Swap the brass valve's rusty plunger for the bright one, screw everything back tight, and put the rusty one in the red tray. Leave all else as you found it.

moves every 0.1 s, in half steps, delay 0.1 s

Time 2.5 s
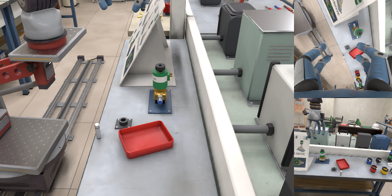C533 R486543425500600500588500453075t518451647i518542647m482542647r482458647e423455491

R515508482500600500500t500509500i500488500m500488500r500512500
R520512486501600498500t500509500i500489500m500489500r500511500
R523518490501600498500t500509500i500495500m500495500r500505500
R524526492500600500500t500510500i500496500m500496500r500504500
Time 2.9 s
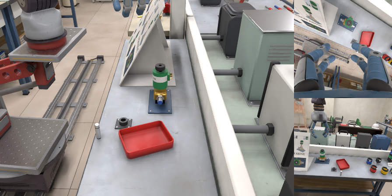C533 R489545421500600501531500405051t518462647i518529647m482529647r482471647e426457487

R526532495500600500500t500510500
R529538498500600500500t500505499i500490498m500490498r500510498
R532544501501600498500t500517495i500474491m500474491r500526491
R534554507501600498500t500503500i500501500m500501500r500499500
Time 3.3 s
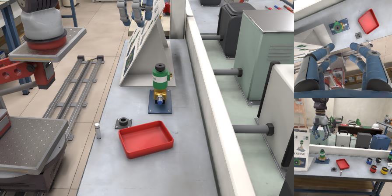C533 R496552420500600500457500410035t518472647i518523646m482523646r482477646e431460484

R532558510500598500500t500500501
R535566514500598500500
R537570516498598499500
R534564517498584499500
